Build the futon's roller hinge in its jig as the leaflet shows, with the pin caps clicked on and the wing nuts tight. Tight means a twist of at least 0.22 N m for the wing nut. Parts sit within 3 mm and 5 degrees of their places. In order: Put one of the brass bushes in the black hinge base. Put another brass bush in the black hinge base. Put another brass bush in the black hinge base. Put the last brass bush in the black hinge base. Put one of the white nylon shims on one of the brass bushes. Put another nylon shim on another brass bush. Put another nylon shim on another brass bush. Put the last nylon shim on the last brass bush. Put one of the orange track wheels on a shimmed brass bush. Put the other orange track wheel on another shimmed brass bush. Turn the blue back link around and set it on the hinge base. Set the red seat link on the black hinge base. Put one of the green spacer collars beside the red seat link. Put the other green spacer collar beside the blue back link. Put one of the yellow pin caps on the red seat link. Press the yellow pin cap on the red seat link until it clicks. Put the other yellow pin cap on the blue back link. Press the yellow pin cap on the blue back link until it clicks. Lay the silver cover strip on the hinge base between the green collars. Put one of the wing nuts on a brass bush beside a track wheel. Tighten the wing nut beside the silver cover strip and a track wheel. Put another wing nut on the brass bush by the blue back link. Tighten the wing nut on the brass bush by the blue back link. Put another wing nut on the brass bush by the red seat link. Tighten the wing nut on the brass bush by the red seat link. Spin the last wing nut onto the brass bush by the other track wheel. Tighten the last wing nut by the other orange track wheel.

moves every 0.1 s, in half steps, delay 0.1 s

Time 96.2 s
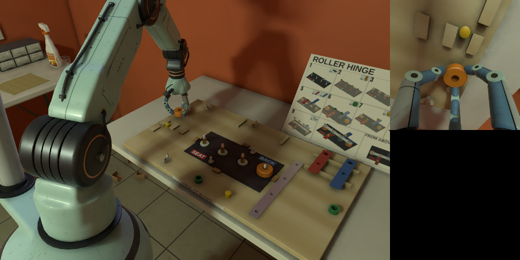C534 R478641499500600500440500580041t500472646i525514646m476515646e463527431

R527446450500502500500
R541476421498506500500
R548492406498512500500
R549498404500518500500
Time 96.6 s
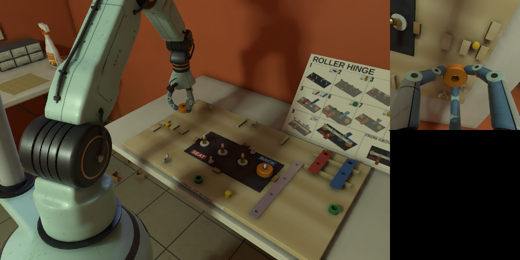C534 R486634485500600500444500583041t500472646i525514646m476515646e466516421

R550500404500520500500
R548500406498520500500
R545500411498520500500
R544504415498520500500
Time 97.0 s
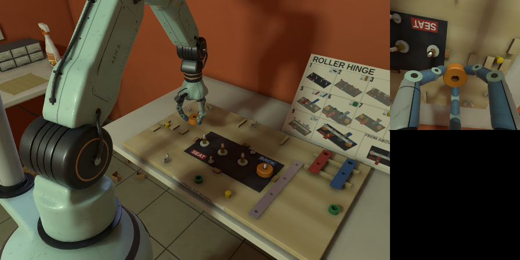C534 R495634467500600500455500590041t500472646i525514646m476515646e469510413

R534514436498512500500m515489493
R521524459498506500500
R510526482
R503524496500500500500
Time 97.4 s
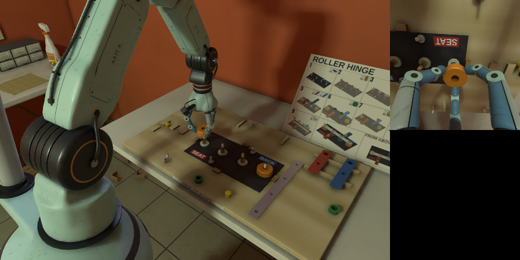C534 R501638454500600500463500593041t500472646i525514646m475514646e473507407

R500514502
hold
hold
hold
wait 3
